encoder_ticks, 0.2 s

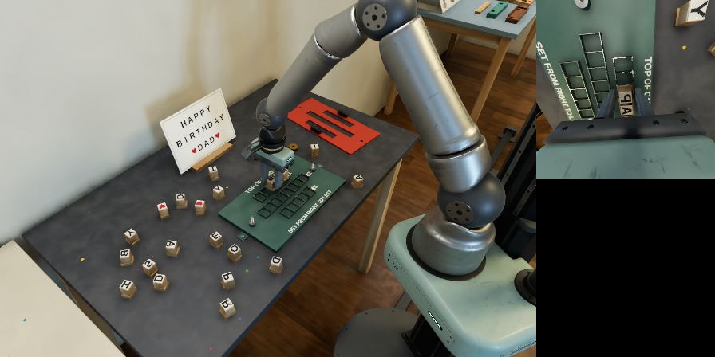R joints 61 34 6 114 -6 32 -82, 296 -391 31, 0 0 -100, 50 -86 0, 34. Torso joints 486. Base. Camera 594 367 786, -26 -69 -68, -93 36 0
2746,2432,2112,3345,1981,2417,1115,34,486,0,0,2048

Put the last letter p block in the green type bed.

2746,2418,2112,3345,1984,2430,1119,34,486,0,0,2048
